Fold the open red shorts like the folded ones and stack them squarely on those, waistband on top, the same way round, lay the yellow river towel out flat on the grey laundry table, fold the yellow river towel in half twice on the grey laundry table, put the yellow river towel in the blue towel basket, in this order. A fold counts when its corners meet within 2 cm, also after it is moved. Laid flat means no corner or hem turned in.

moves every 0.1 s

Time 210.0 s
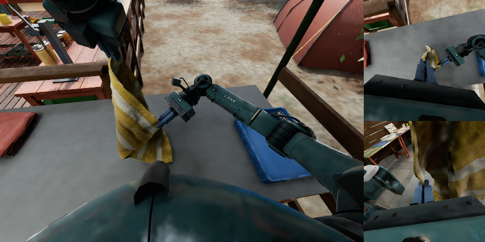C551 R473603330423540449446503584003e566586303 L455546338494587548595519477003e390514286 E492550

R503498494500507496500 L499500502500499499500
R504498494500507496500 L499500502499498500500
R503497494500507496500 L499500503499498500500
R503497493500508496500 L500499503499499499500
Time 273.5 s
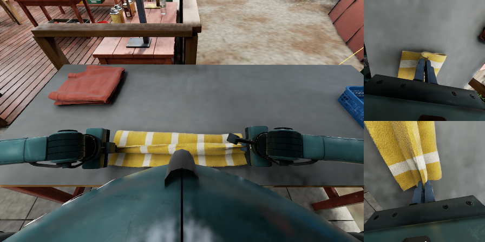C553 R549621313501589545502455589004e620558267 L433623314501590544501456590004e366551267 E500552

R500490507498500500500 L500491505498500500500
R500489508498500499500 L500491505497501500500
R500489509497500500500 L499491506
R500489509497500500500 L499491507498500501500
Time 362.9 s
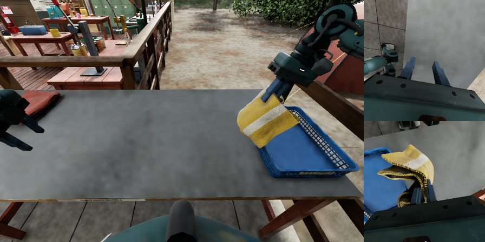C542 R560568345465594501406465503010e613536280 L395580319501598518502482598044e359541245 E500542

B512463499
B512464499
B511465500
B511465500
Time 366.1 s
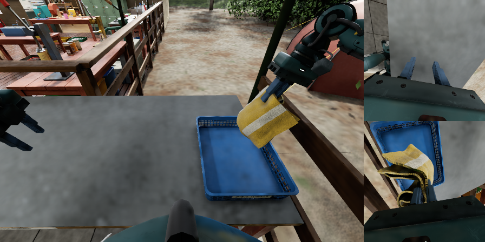C542 R560568345465594501406465502010e613536280 L395580319501598518502482598044e359541245 E500542

E453510
E422517
E405520
E409520
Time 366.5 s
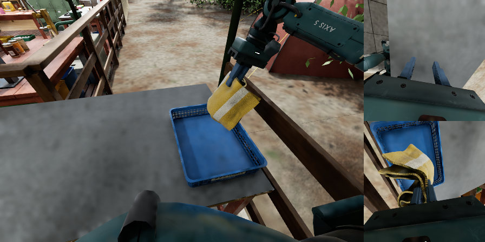C545 R535567357466594494408465483010e600535304 L379579297497598517482482597044e359540218 E488545

E435514
hold
hold
hold
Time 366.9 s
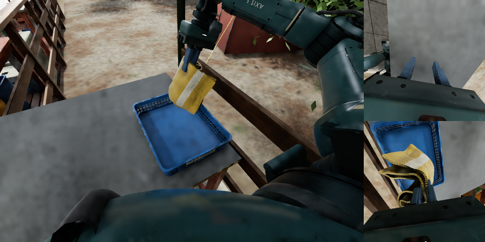C548 R499566364469594484416465459010e576534331 L365578264492598516456482588044e368539182 E472548

hold
hold
hold
hold
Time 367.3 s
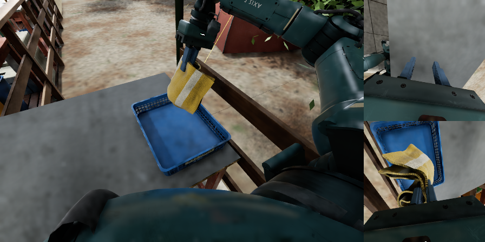C548 R498566364469594484416465458010e575534331 L365578263492598516456482588044e368539181 E472548

hold
hold
R499503499501500499500
R497507498501499498500
R496510498502499497500
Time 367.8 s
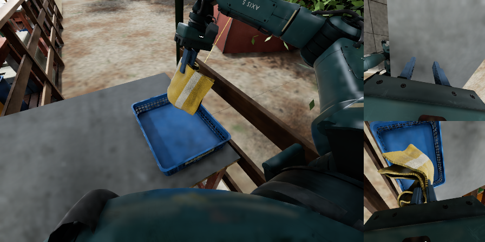C548 R498567364470594485416467458010e575534332 L365578263492598516456482588044e368539181 E472548

R496511498502499496500
R496512497502500496500
R495512497503499496500
R495513497503499495500
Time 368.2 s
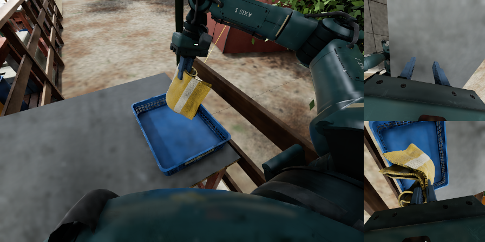C548 R496572363476596488414473456010e573535332 L365578263492598516456482588044e368539181 E472548

R495514497503499494500
R495515497503500494500
R495514497503500494500
R496514498503499494500
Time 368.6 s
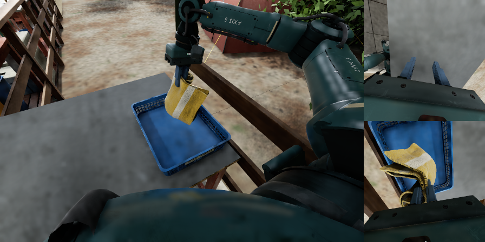C548 R494579361485599492412483455010e570535334 L365578263492598516456482588044e368539181 E472548

R496514498504499494500
R497514498504500494500
R497512498504500494500
R497512499503500494500
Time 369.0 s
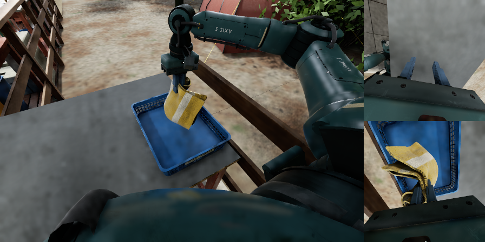C548 R492585361493600497412493454010e566536335 L365578263492598516456482588044e368539181 E472548

R497513499503500493500
R498512499504500493500
R498511498504499494500
R499511498503500494500
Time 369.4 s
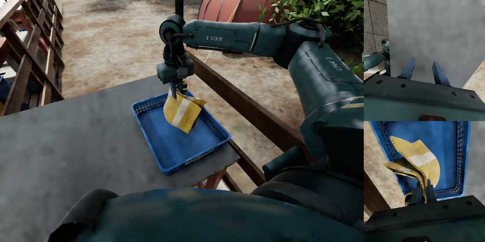C548 R491589360501600501411502454010e562537336 L365578263492598516456482588044e368539181 E472548

R498510499503500494500
R498509500503500494500
R499508499503500495500
R499508499503500495500
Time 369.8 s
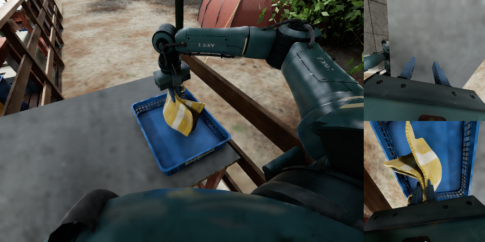C548 R491594360510599505412512454010e558537337 L365578263492598516456482588044e368539181 E472548

R499507499503500495500
R499505500503500495500
R500504500502500496500
R500504500502500497500
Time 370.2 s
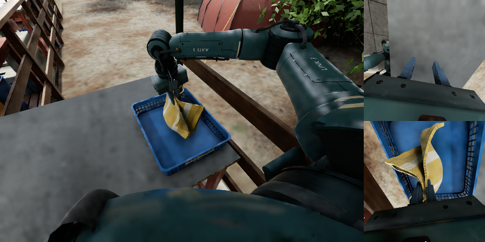C548 R490596360516598508413518455010e555538338 L365578263492598516456482588044e368539181 E472548

R500504500502500497500
hold
hold
hold
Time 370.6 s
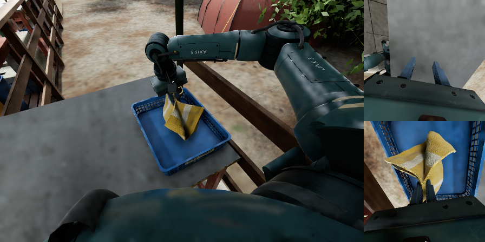C548 R490597360518598510413521455010e553538338 L365578263492598516456482588044e368539181 E472548

hold
R500500500500500499500
hold
hold
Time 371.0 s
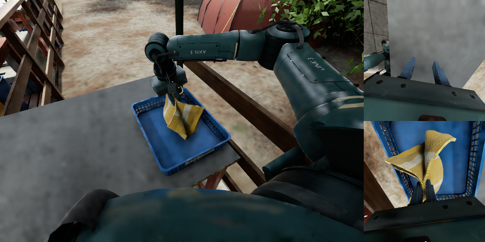C548 R490597360519598510413521455010e553538338 L365578263492598516456482588044e368539181 E472548

hold
hold
hold
hold
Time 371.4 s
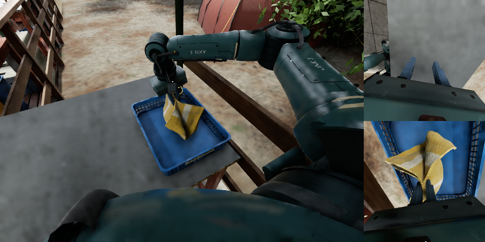C548 R490597360519598510413521455010e553538338 L365578263492598516456482588044e368539181 E472548

hold
hold
R506499499
R511498498e512494498
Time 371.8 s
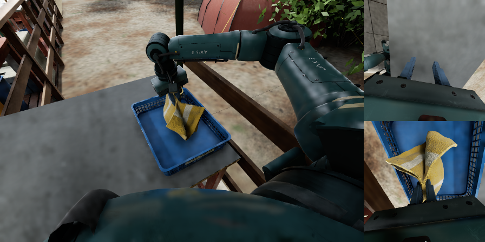C548 R492597359519598510413521455010e554538338 L365578263492598516456483588044e368539181 E472548

R515498497
R515498496
R516498496
R516498496
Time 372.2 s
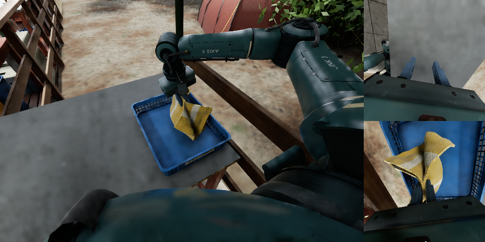C548 R498596357519598510413521455010e560536337 L365578263492598516456483588044e368539181 E472548

R515498496
R514499495
R513499496
R511499496
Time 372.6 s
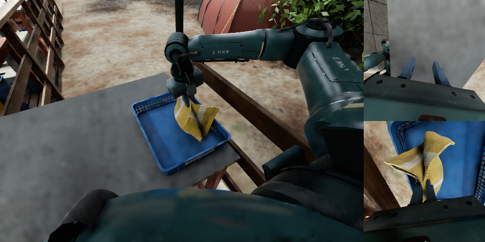C548 R504596356518598510413521455010e566536335 L365578263492598516456482588044e368539181 E472548

R508499497
R504500498500500498500
R501502499502500496500
R498504498503500495500
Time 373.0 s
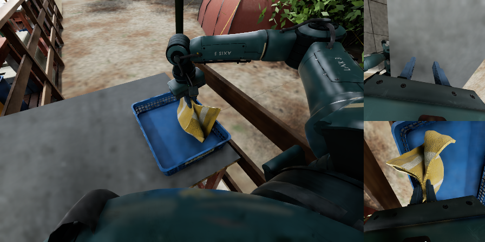C548 R505596355521597510414523455010e567536335 L365578263492598516456482588044e368539181 E472548

R496506497503499494500
R495507496503499494500
R494508496504500494500
R494508496504500494500
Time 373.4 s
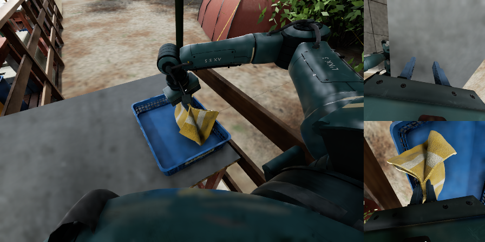C548 R503600353530594516416533456010e562537336 L365578263492598516456482588044e368539181 E472548

R494507496503500493500
R494506496503500493500
R494505497504500494500
R494505497504500495500
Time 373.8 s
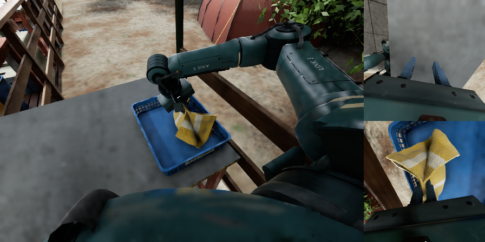C548 R501602352537591519420542458010e554538338 L365578263492598516456482588044e368539181 E472548

R494505497503500495500
R493505497503500494500e481495501
R494504497503500494500e480493501 Le500500500
R494503497503500495500e481493500
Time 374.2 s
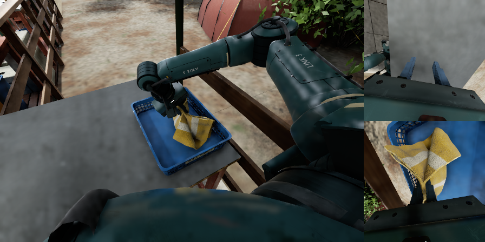C548 R498604351545586523423551460010e547537339 L365577263492598516456482588044e368540181 E472548

R494503498502500496500e483494500 Le500495499
R494504498502500496500e485497500
R494502498502500496500e484495499 Le500497499
R496503498502500496500e485496499
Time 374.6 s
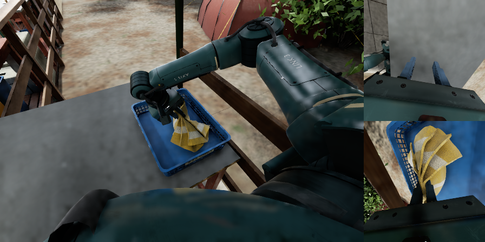C548 R496606350550583526427556462010e539535339 L365579263492598516456482588044e368539181 E472548

R496502499502500497500e489498499
R496501499502500497500e491500499
R498502499e493500499
hold
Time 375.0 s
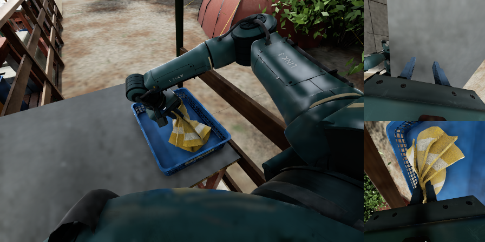C548 R495606349552581527428559463010e535534338 L365578263492598516456483588044e368539181 E472548

hold
hold
hold
hold
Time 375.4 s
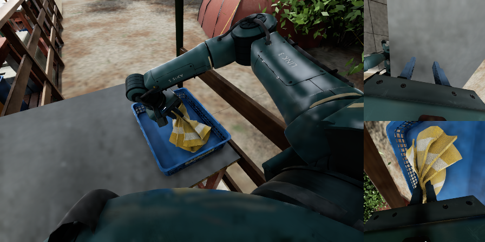C548 R494606349552581527428559463010e535534338 L365578263492598516456482588044e368539181 E472548

hold
R501499500
R502497501500500499500
R503496502
